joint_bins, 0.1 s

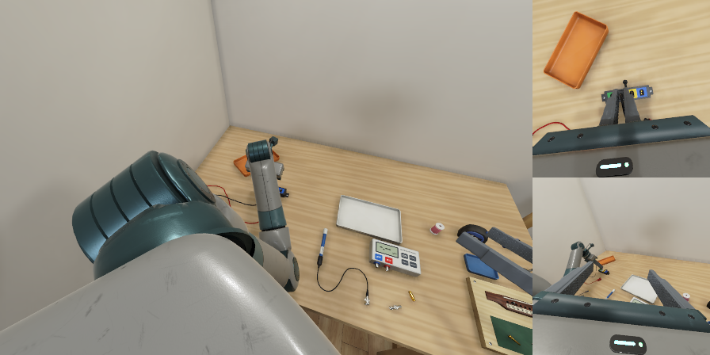R joints 29 27 -23 114 -92 64 -13, 575 -14 342, 18 95 -26, 88 -27 -38, 128. L joints 20 -7 57 117 -12 -101 153, 447 548 60, 30 22 -93, 58 -81 0, 12. Torso joints 821. Camera 100 65 763, 37 54 -75, 82 -57 0

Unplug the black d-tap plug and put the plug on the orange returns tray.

128 128 128 128 128 128 128 255 133 127 131 131 124 124 123 0 128
